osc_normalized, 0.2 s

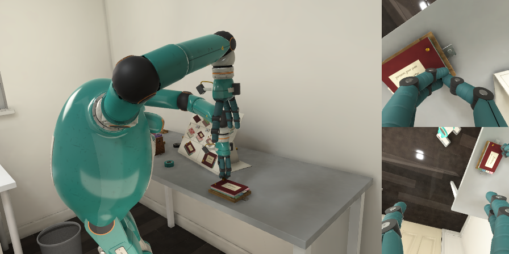R 310 -384 325, 1 0 -100, 68 73 1, 126, tips 0 -75 146, 12 74 147, -12 74 147. L 411 -92 55, 0 0 -100, 10 99 0, 0, tips 0 4 143, 12 -3 144, -12 -11 146. Base. Camera 9 -1142 539, 25 94 -24, 96 -27 -6

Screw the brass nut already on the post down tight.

[0.000, 0.000, 0.000, 0.000, 0.000, 0.000, -1.00, 0.000, 0.000, 0.000, 0.000, 0.000, 0.000, 0.000, 0.000, 0.000, 0.007, 0.004, -0.006, 0.001, -0.001, -0.590, 1.00, 0.000, 0.000, 0.000, 0.000, 0.005, -0.007, 0.000, -0.003, -0.006, 0.000, 0.000, 0.000]
